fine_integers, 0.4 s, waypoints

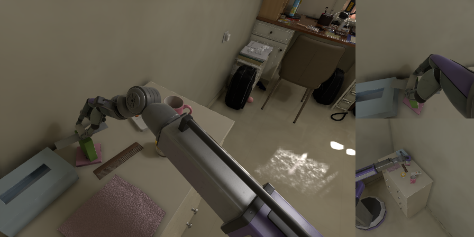R 571 -626 137, 65 21 -73, 32 -95 1, 21, tips 15 15 122, 15 70 123, 7 33 74, -8 29 67, -17 31 60. Camera 426 -178 602, -21 -68 -70, -97 21 9
57144,-62593,13707,-27911,-4664,-10979,2131,1528,1485,12206,1538,6967,12295,716,3264,7409,-805,2917,6718,-1720,3085,5983

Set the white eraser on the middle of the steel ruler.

57143,-62594,12307,-28074,-4699,-10665,685,1523,1914,12114,1629,6319,12201,722,3269,7362,-870,2907,6533,-1646,3109,6037
